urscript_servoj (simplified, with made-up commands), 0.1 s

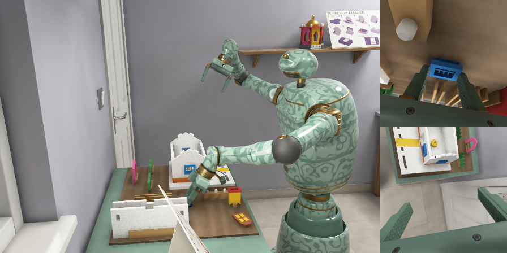R joints 123 59 -61 113 -117 121 99, 466 -241 1200, 46 29 -84, 86 8 50, 110. L joints 98 48 -104 97 72 -63 -100, 639 257 834, 55 -2 -84, 3 100 0, 48. Torso joints 238. Base. Camera 695 1471 1479, -6 -96 -28, -100 7 -3
right: servoj([2.1389, 1.0333, -1.0631, 1.9638, -2.0420, 2.1194, 1.7327])
right: rq_move(0)
left: servoj([1.7179, 0.8348, -1.8193, 1.6938, 1.2483, -1.1025, -1.7451])
left: rq_move(144)
set_torso([0.238])
set_base([0.000, 0.000, 0.0000])

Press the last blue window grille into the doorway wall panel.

left: servoj([1.7188, 0.8353, -1.8191, 1.6917, 1.2509, -1.1018, -1.7487])
left: rq_move(148)
set_base([0.000, 0.000, 0.0002])
